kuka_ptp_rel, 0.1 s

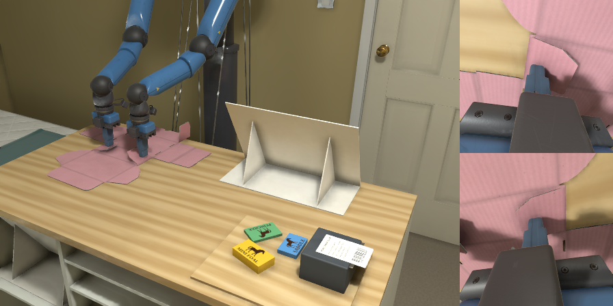R joints -16 28 48 0 -77 17, 565 -75 27, 0 0 -100, -2 -100 0, 0. L joints -14 28 49 0 -77 12, 568 96 27, 0 1 -100, -3 -100 -1, 0. Torso joints 797. Base. Camera 1669 1103 737, -78 -45 -44, -51 86 0

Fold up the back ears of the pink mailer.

R: PTP_REL {A1 1.79, A2 -2.28, A3 6.97, A4 0.01, A5 -4.66, A6 -1.79}
L: PTP_REL {A1 1.78, A2 -2.00, A3 6.52, A4 -0.02, A5 -4.49, A6 -1.80}
L: GRIP(0.4)
